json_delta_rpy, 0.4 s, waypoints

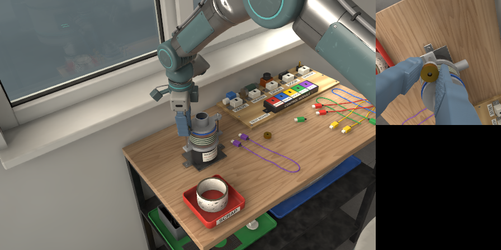R 724 29 148, 7 -6 -100, 74 -66 9, 25. Camera 25 460 783, 67 -42 -61, -58 -81 -8

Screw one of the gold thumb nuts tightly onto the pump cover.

{"arm": {"position": {"x": -1.1, "y": -3.0, "z": 0.8}, "rotation": {"roll": -0.3, "pitch": 0.2, "yaw": -3.6}, "grip": 0.45}}
